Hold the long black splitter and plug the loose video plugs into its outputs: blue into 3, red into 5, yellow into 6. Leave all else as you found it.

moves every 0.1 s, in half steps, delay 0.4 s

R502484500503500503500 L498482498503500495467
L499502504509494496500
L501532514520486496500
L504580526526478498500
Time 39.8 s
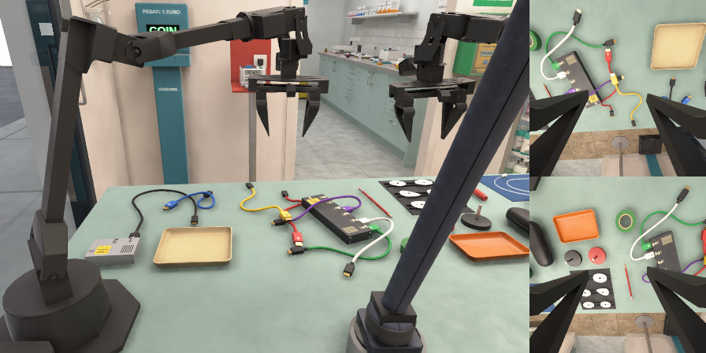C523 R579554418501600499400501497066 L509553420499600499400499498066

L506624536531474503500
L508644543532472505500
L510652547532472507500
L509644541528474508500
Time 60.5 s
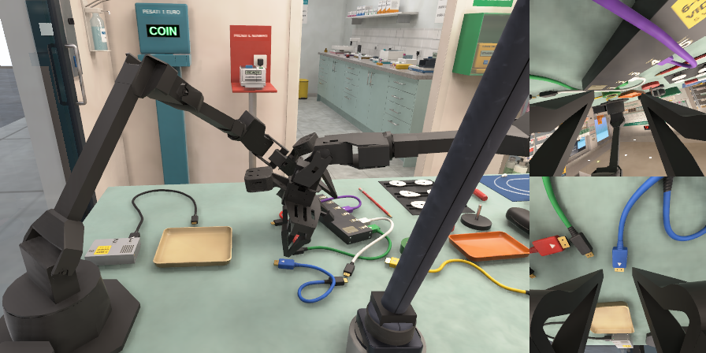C523 R509602389468595503486498401033 L539596430579552467549480585053

L511512512504500501500
L499528506504500507500
L495532503
hold
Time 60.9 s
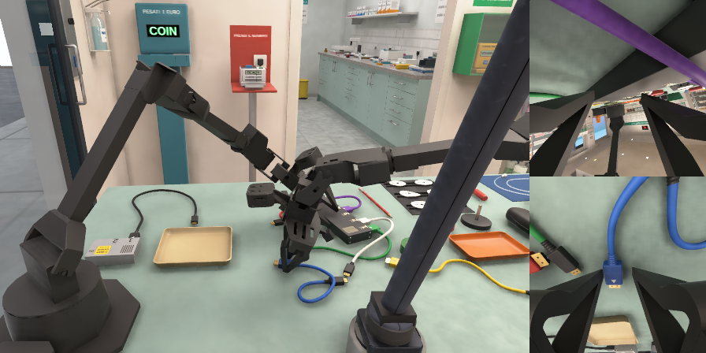C523 R509608388467594503481496402033 L540603429579551467548482586053

L492532502
hold
R496498499500502502467 L494530501498498509500
hold
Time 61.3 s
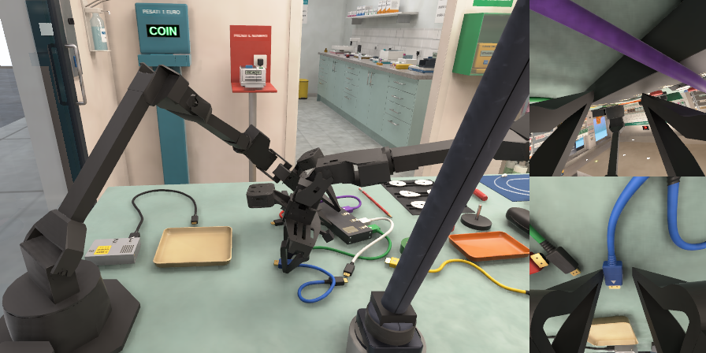C523 R509608388467594503481496402033 L541603430579552467548480585054

hold
hold
hold
hold
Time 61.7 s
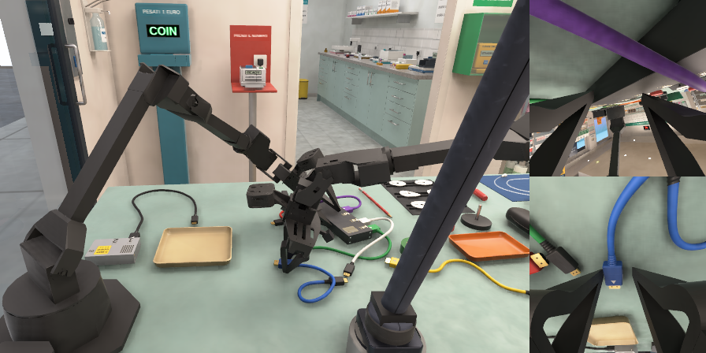C523 R509608388467594503481496402033 L541603430579552468549479585054

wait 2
R505442513501500504500 L488550501497498513500
R512392518502498508500 L484568500498498517500
R534356525502496508500 L481572498498498519500
R552330529503492514500
R576334536503488516500
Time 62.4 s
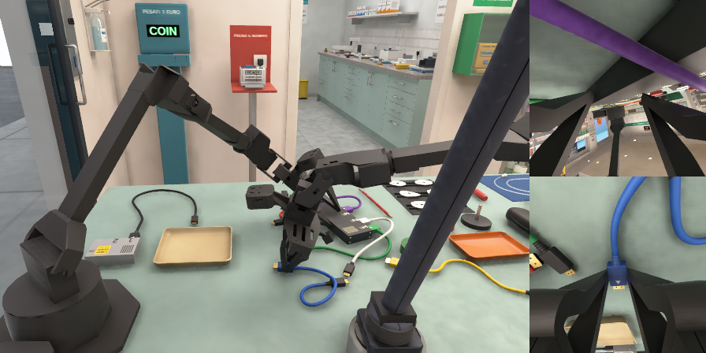C523 R509608387466594502481496402019 L541603430579552468549479585054

R600358543503484514500
R619382555505482511500
R627398566505480511500
R628412580507476511500
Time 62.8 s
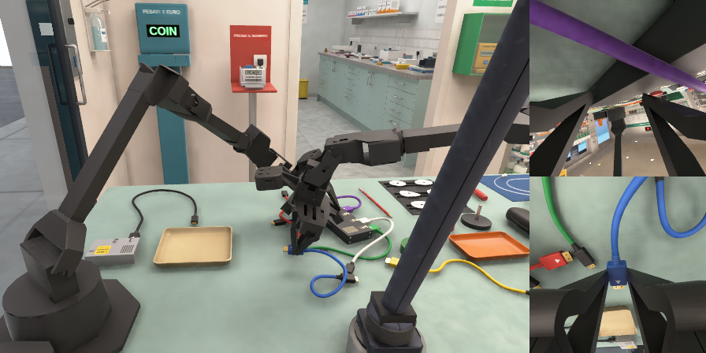C523 R514598389468595501484496401019 L541603430578553468549477584055

R625426591506474509500
R618440605508470507500
R611454613507468505500
R601474621507468503500
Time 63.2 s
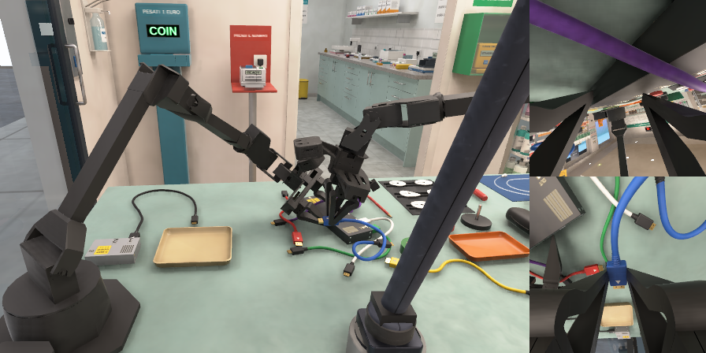C523 R532587397467594498496496400019 L541603430578553468549477584055

R587490624506470501500
R570508620506474501500
R548528614506478501500
R524552597504486501500
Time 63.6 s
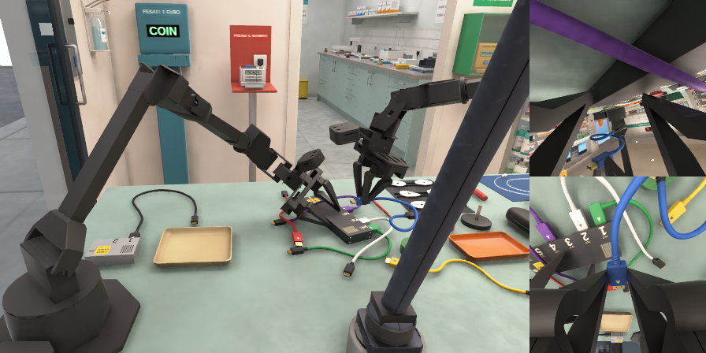C523 R550584413469595494514498401019 L541603430578553468549477584055

R505564579505492503500
R493572553502496502500
R489570533
R489556517500500502500
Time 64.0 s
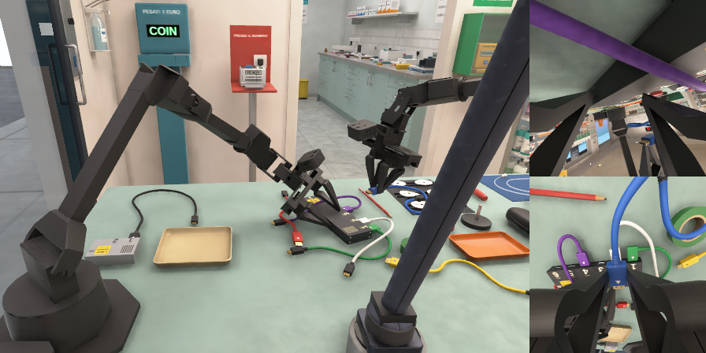C523 R561587430471595492529501404019 L541603430578554468549477584055

R490538508
R493520504
hold
hold
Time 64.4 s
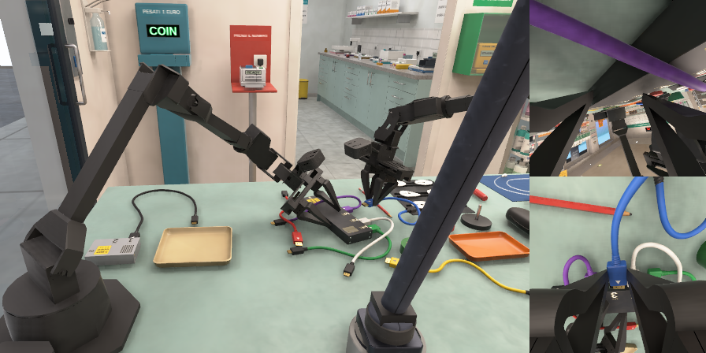C523 R562600437472596491532500405019 L541603430578554469549477584055

hold
R481496506500500508500
R465496510499500515500
R458496513500500518500
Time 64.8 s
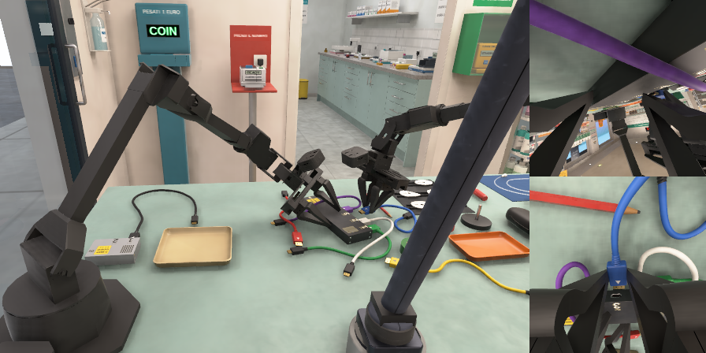C523 R561604438471595491532501405019 L541603430578554469550477584055

R460494515500500518500
R472492512
hold
hold
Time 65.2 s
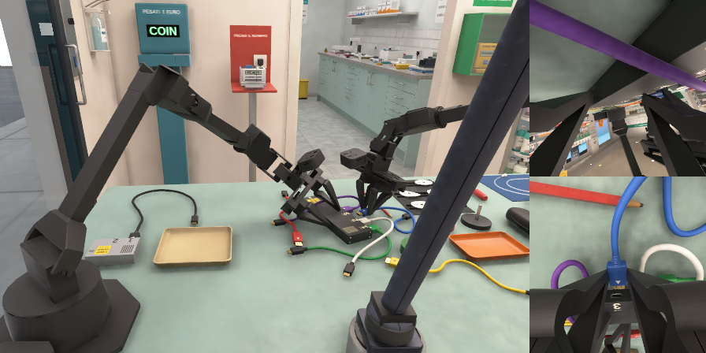C523 R559605438469594489532500405019 L541603430578554469550477584055

R492486510503502505500
hold
hold
hold
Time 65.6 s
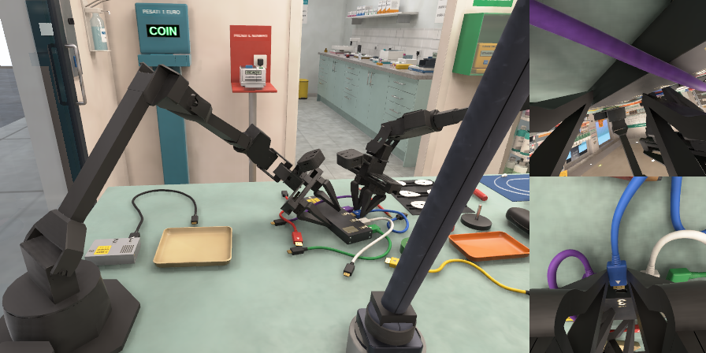C523 R556606438464593488532501405019 L541603430578554469550477584055

hold
R494476499503500505500
R492468493
R494466491
R492464493
hold
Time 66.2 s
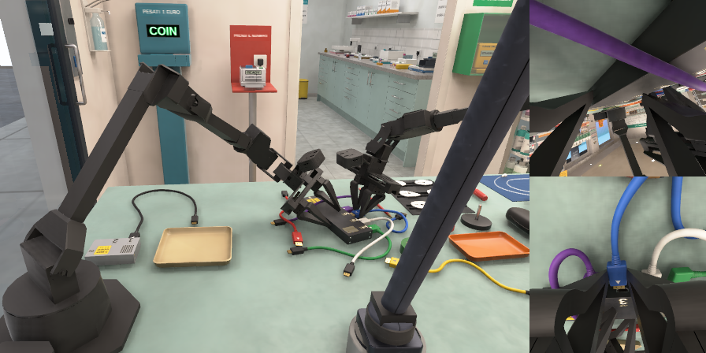C523 R556606439464592489532501405019 L541603430578554469550477584055

hold
hold
R489452505
R485450505508502507500
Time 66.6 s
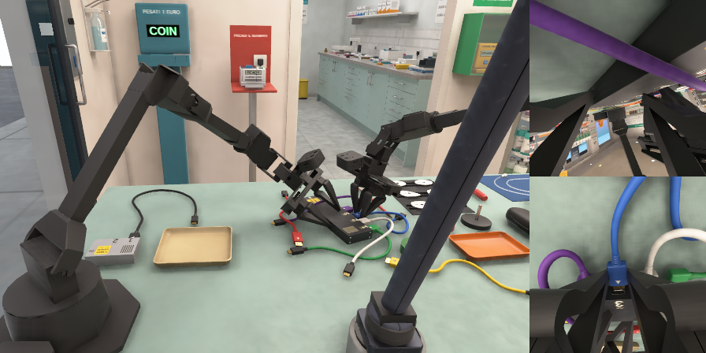C523 R556607437464593488532500405019 L541603430578554469550477584055

R485456505505502505500
R483466506505500505500
R485472505505500503500
R484480503503500503500
R481480498
R477480497501500506500
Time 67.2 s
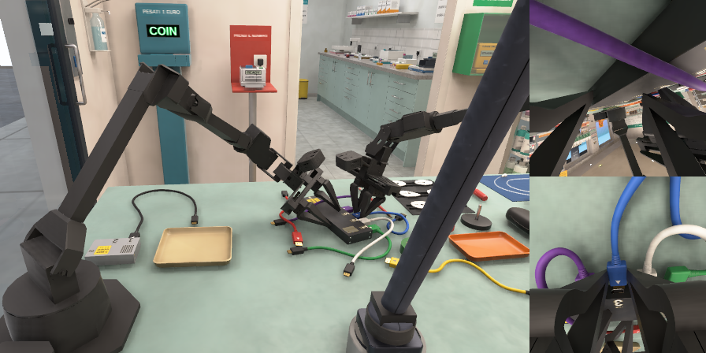C523 R555607437465593488531499405019 L541603430578554469550477584055

R476480495
hold
hold
R494492501503500503500
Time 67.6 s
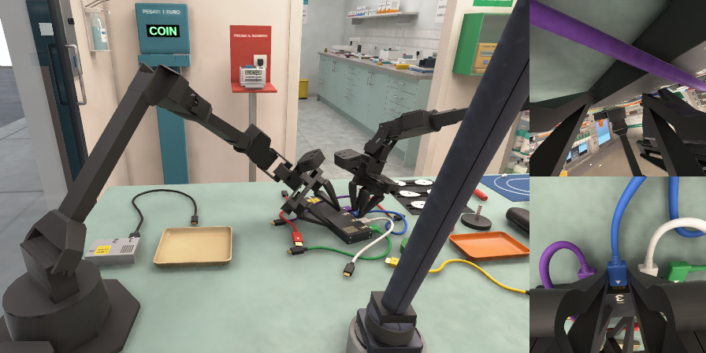C523 R554606437465593488531500405019 L541603430578554469550477584055

R508500508502500500500
R506498509
R500492508504500501500
R495488505
R490486502
R487486499
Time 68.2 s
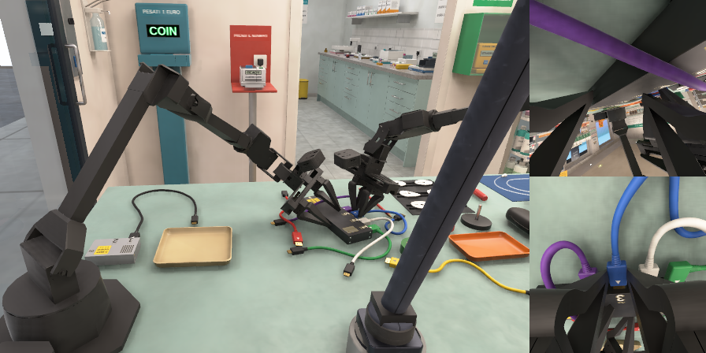C523 R554606437465593488531500405019 L541603430578554469550477584055

R485486499
R481482496501500504500
R476480495501500506500
R477478497
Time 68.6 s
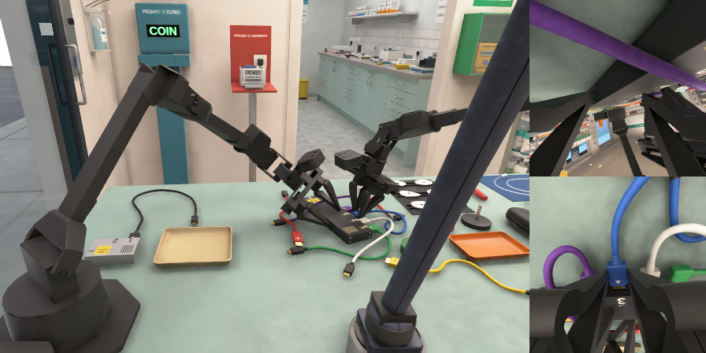C523 R555606438465593489532500405019 L541603430578554469550477584055

hold
R477478497502500508500
hold
hold
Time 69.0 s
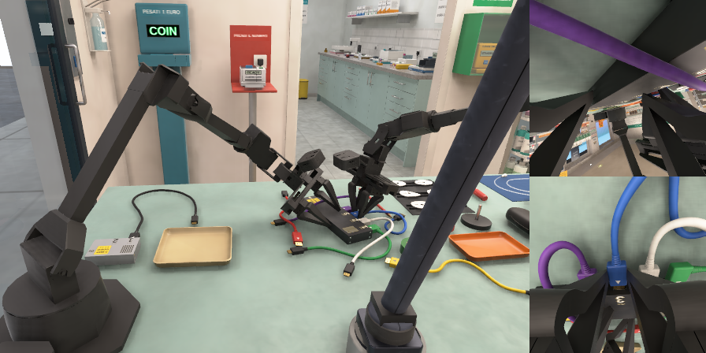C523 R554606437466593489531500405019 L541603430578554469550477584055

R468474495500502510500 L485566497491494516500
R461470490501502512500 L487562499491492514500
R454466488501502514500 L488560501
R449464485 L490558500
R445466484500502516500 L490558502492492512507
R443466482
R441466482
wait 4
R471462490507502511500 L485562497491494514500
R493460497510502506500 L482566492489496517500
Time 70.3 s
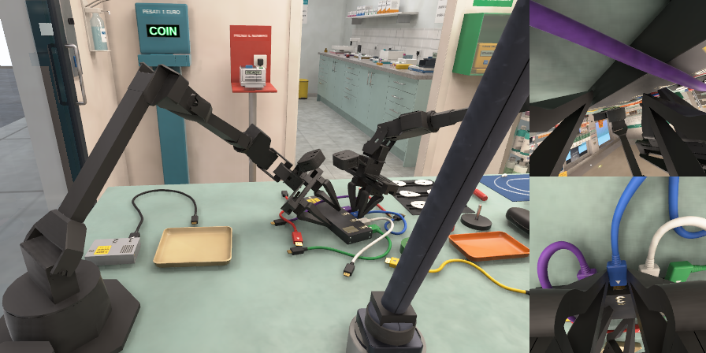C523 R554606437466593488531499405019 L541603430578554469549476584056

R496466499509500504500 L480566492
R490472500507500503500
R483476498503498503500
R478476495
R476478493501498506500
hold
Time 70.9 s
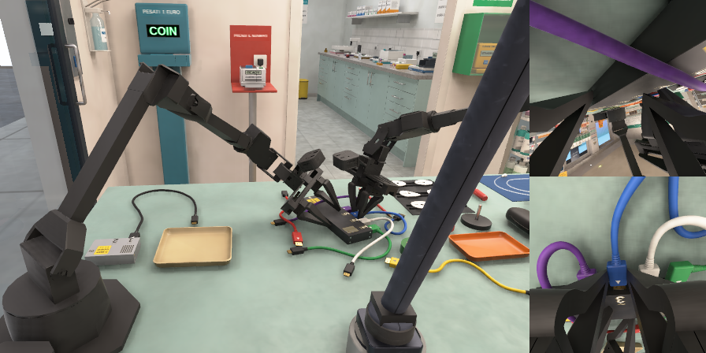C523 R554606437465593489530500405019 L541603430578554469549476584056

hold
R470474492502500510500 L483564496491494516500
R463470490501500512500 L485562497491492514500
R456466487 L487560499
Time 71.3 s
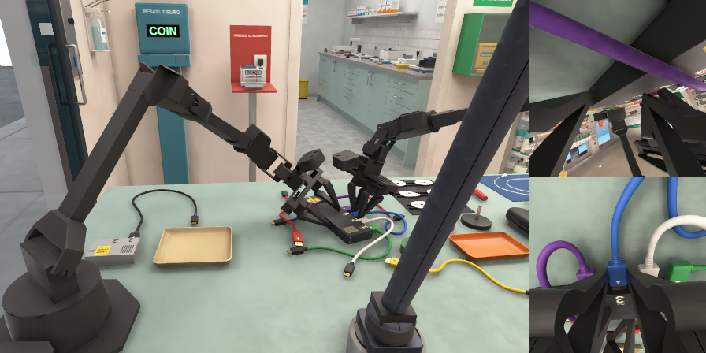C523 R554606437466593489530500405019 L541603430578554469549476584056

R452464486501500514500 L488558501
R449466485
R447468483502502516500 L490558502490492512500
hold
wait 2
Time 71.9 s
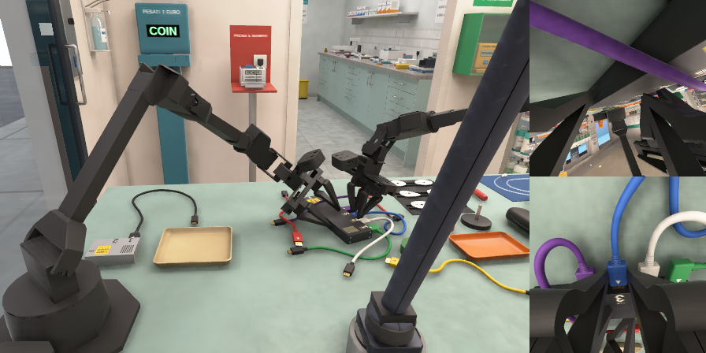C523 R554606436466593488530499405019 L541603430578554469549476584056

R449468483
R445466482 L493556504492490512500
R440464479 L495554505
R440464479502502516500
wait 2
R440464479
R438460477502500518500
R435458474
R433458474500500518500
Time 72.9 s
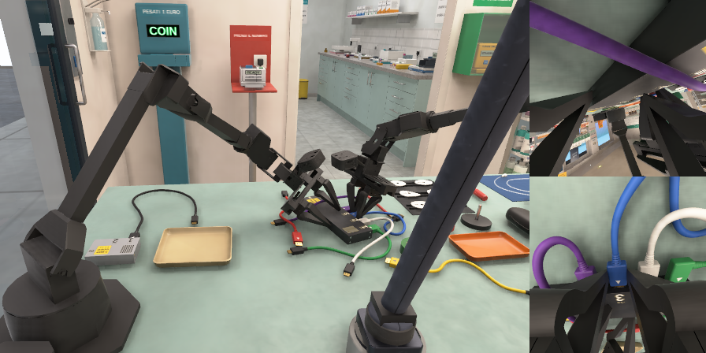C523 R553606436465593488530499405019 L541603431578554469549476584057

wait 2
R469466490503500512500 L487556497490494512500
R499472506505500505500 L481560490489498515500
R506474509505500503500
R506474509 L479560490
hold
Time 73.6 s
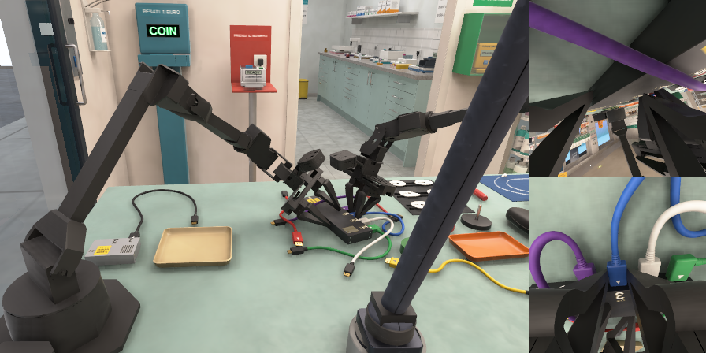C523 R552606436465593488530499405019 L541603431578554469549476584057

hold
R502472508505502503510
R497468505503500505505
hold
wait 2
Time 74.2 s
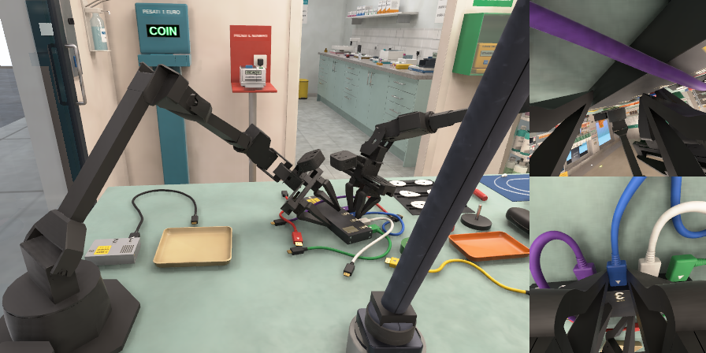C523 R552606436465593488531499405019 L541603430578554469550476583055

hold
R503440512506502507500 L488540492488496511500
R510412516508500508500 L495512495489496505500
R516384517510496508500 L491458498496498501500
R513366511514488507509 L482406500505500497500
R484386491518464498500 L463380508511502495500
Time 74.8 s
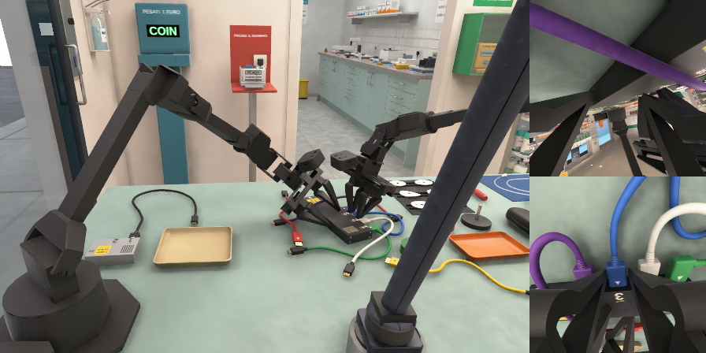C523 R553607436465593487531499405024 L541603430578554469550476583055

R447418467525438490500 L446366522515502493486
R409440442533414484500 L422384536515502493500
R385466423539398483500 L399418543
R373484418544390484500 L386440548511502495500
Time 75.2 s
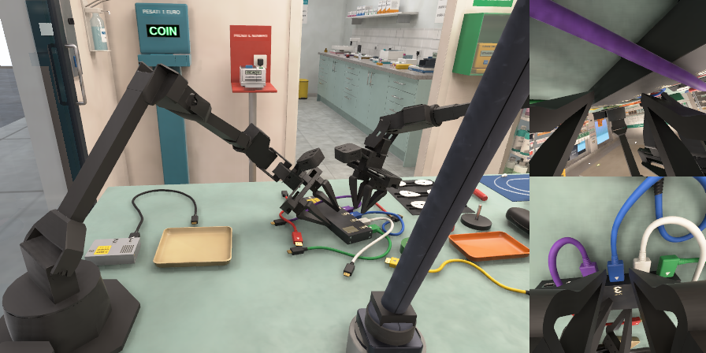C523 R556600437466593487532498405030 L540603430577554468550480584053

R367492417547388492500 L378450552511502495500
R363500420549388499500 L379448556513502495500
R364506422546392506500 L378448560514502497500
R381506434539410510500 L380464558510502498500
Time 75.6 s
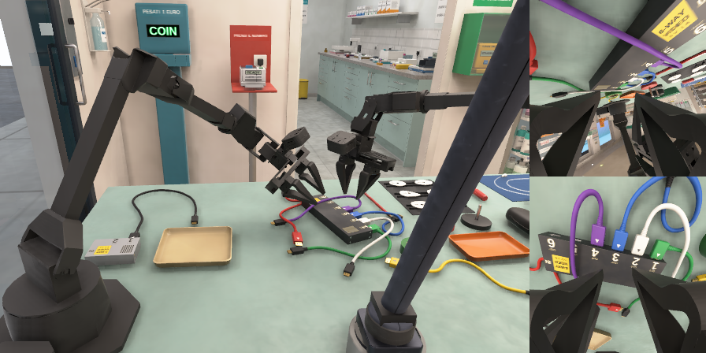C523 R546592430478597490565507425033 L530591433577555468551476583039

R407502449531430511500 L381482555506502499500
R438494471521458510500 L398484547506502499500
L420488538
L450490525
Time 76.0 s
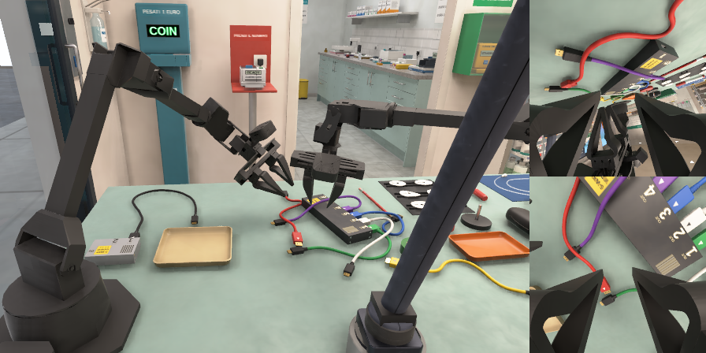C523 R527593418485599503596516479033 L512590441577555469552474582039

R488482503503496505500
L490488510
R492482502
R494486501499500504500
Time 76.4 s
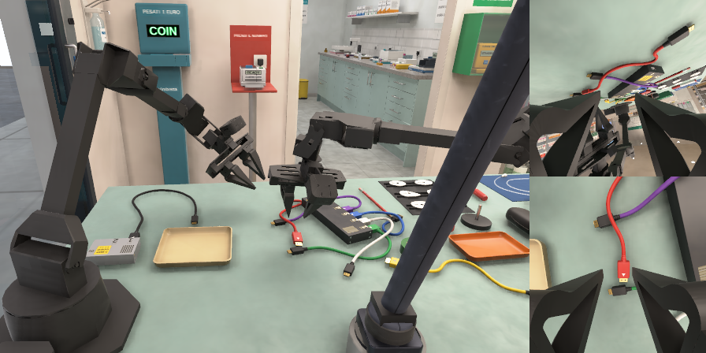C523 R516596411480598509598519511033 L496590448577556469553474581039

R502512500485502505500
R510540498470504505500
R514560497462504504500
R510564498464504504500
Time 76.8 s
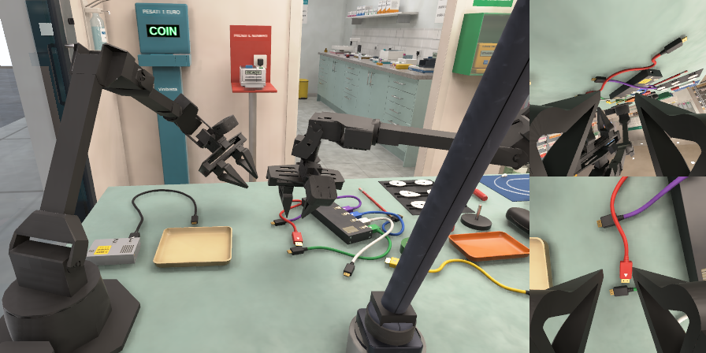C523 R515596412480597510597519512033 L492590449576556468553474581039

R500544498477502505500
R489522498489502507500
R488504501
R488494503499500506500
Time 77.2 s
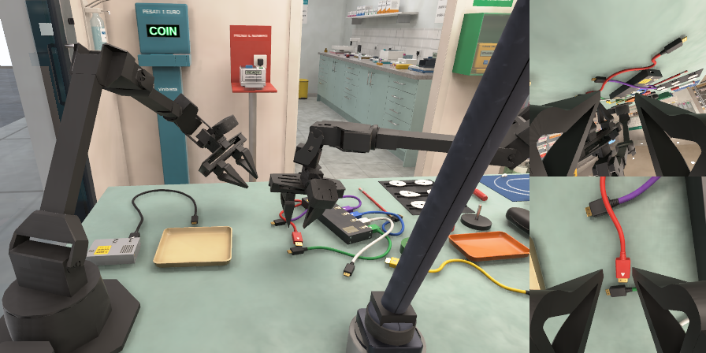C523 R516602411478598496597522508033 L492590449576556468553474581039

R490488502
hold
hold
R492488502501500504467
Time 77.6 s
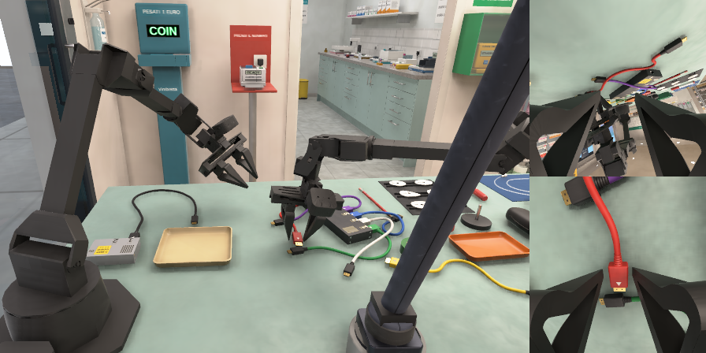C523 R516608410478597489597523506033 L492590449576556468553474581039

hold
hold
hold
hold
hold
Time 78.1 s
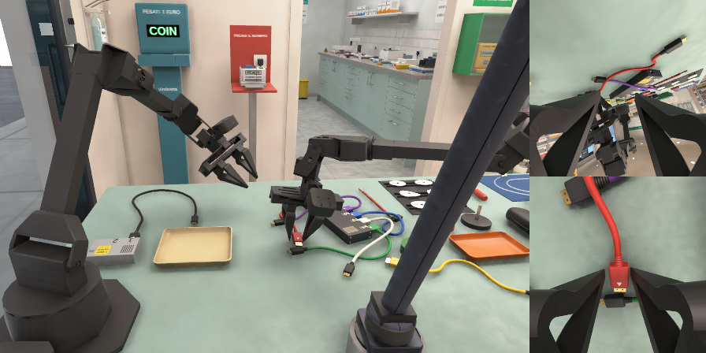C523 R516608410477597488597524505024 L492590449576556468553474581039

R494426510503504512500
R495368515506510517500
R498318519507514523500
R503276522510516526500
R513266524512518526500
R524270525512520526500
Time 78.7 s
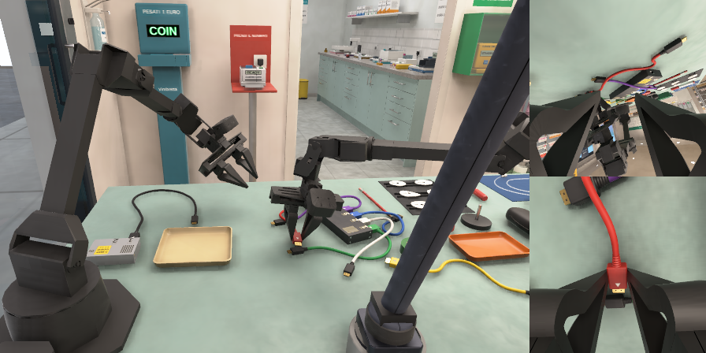C523 R516608410477597488597524505019 L492590449576556468553474581039

R535276529512524526500
R549282534512528526500
R566302549507540521500
R586328563499552515500
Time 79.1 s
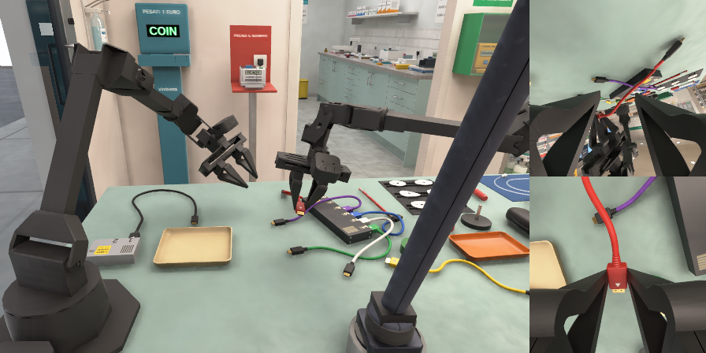C523 R518588413471595492596529497019 L492590449576556468553474581039

R601362576488564509500
R609390586481574506500
R610410598477578507500
R608430607475580510500 L507488505
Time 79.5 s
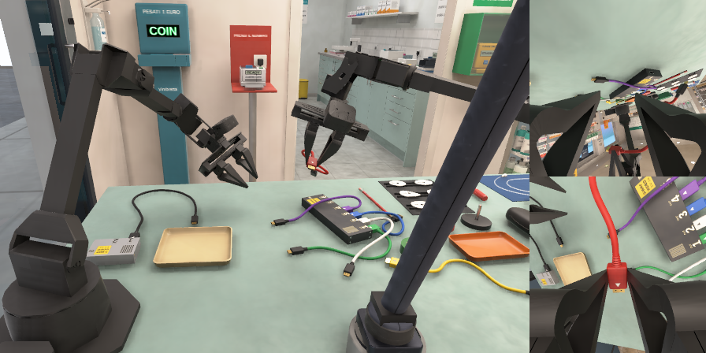C523 R524565418464593500592536482019 L492590449576556468553474581039

R596462620474578512500 L540488505
R586484630475578516500 L582486508
R577494626477572515500 L623486509
R569504618478566513500 L643484509
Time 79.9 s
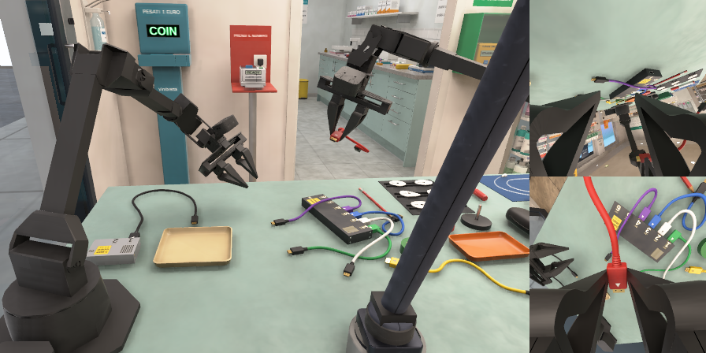C523 R539556432466594502578530444019 L492590449576556468553474581039

R556508596482552510500 L653486507
R542502570486538509500 L651486507
R526494543 L632486505
L606484505
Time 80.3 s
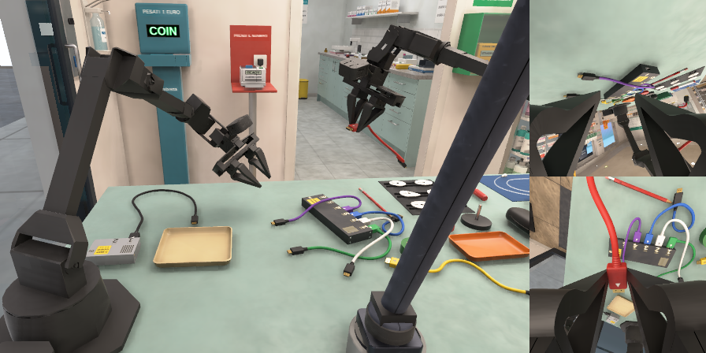C523 R552556451462593503546522414019 L503590450576557468553474581039

R504484509501504504500 L571484505
hold
hold
hold
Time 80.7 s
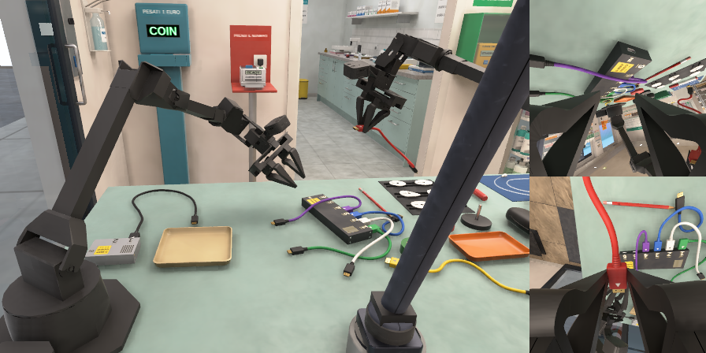C523 R559559461460592503527515405019 L524590450576557468553474581039

hold
hold
hold
hold
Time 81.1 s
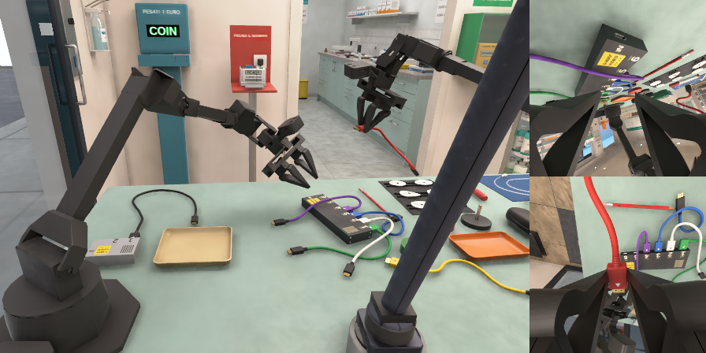C523 R559560462460592503527515405019 L530590450576557468554474580039

hold
hold
hold
hold
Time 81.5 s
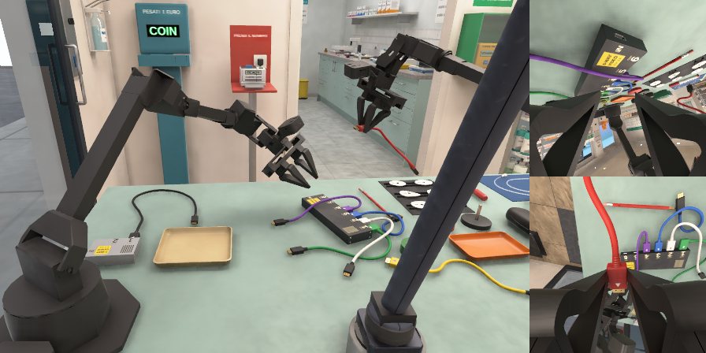C523 R559560462460592503527515405019 L530590450576557468554474580039

R490512500500498500500 L498510502
R481542498499496496500 L491538498499498496500
R470570496497492495500 L488558492
R464586494497492495500 L490562494
R461592492496492493500 L504544499502500498500
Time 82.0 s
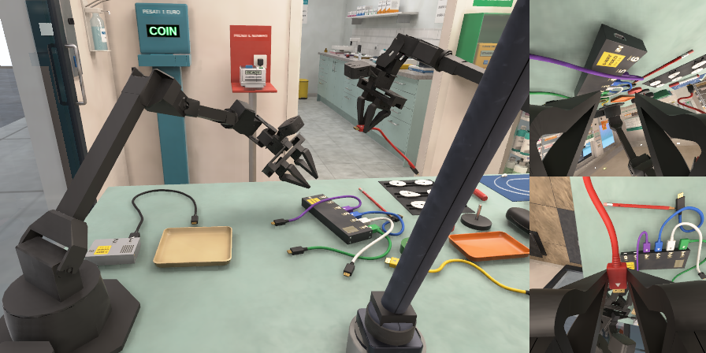C523 R559560462460592503527515405019 L530590450576557468554474580039

R463590492496494493500 L515526505
R468590493496494493500 L522510507
R472592492494496493500 L523502509
R477594491494498493500 L512512508502500502500
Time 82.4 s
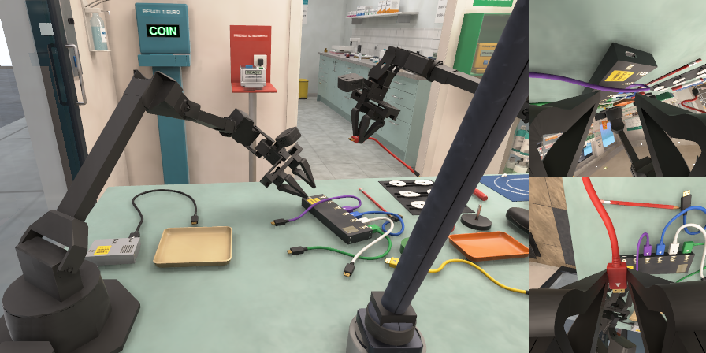C523 R556569462463593500529512405019 L529598449576556468553474580039

R483594487494498493500 L498532502502500508500
R486574483498498498500 L487552497501502514500
R489546480503498503500 L480570494502502518500
R494526475 L480574494500502518500
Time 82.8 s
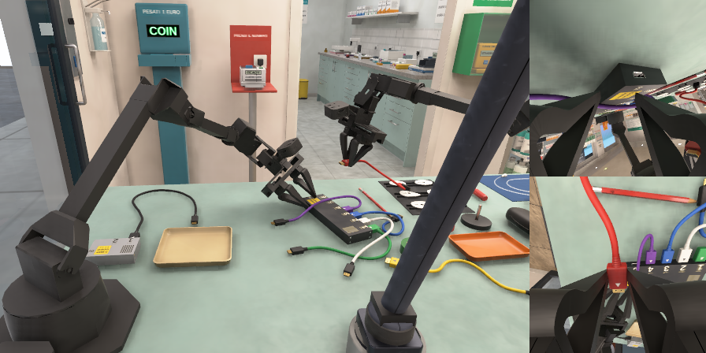C523 R551584461467594496532507406019 L530603449576556467554474580039

R498502472 L480574492
R499468476
R498452482
R497454486
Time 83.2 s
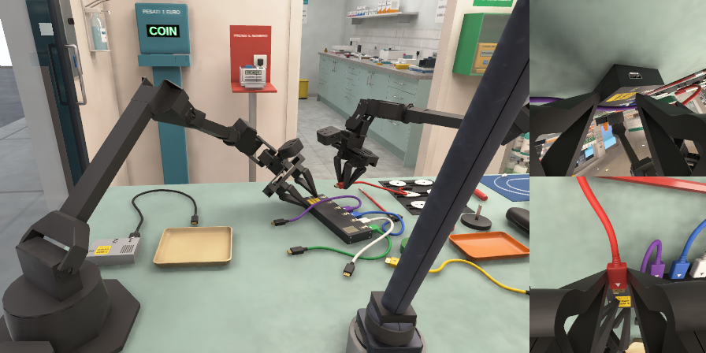C523 R550600458471595492533502406019 L530603450576557468554472579040

hold
hold
hold
hold
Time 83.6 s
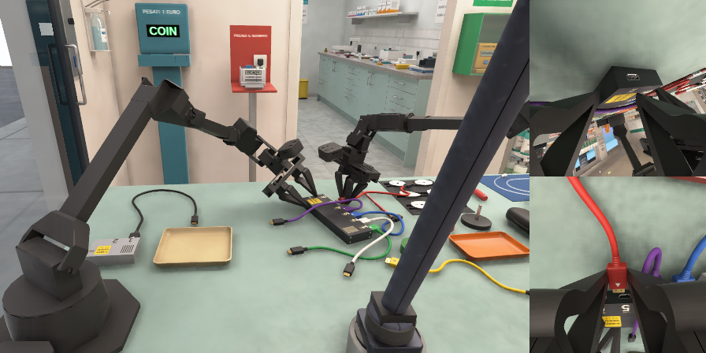C523 R551606454471595492533503406019 L530603450575558469555471578041

hold
hold
hold
hold
